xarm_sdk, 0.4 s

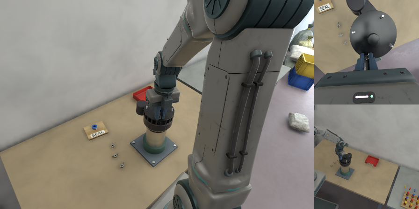R 353 -207 1041, 0 0 -100, -43 -90 0, 13. Base. Camera 65 210 1529, 45 -61 -65, -75 -66 10
arm.set_servo_cartesian([353.0, -207.4, 1040.5, -179.9, 0.0, -25.7])
arm.set_gripper_position(97)
base.move(0.0, 0.0, 0.0)

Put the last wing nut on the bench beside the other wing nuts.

arm.set_servo_cartesian([353.2, -207.9, 1041.5, -179.9, 0.2, -23.2])
arm.set_gripper_position(10)
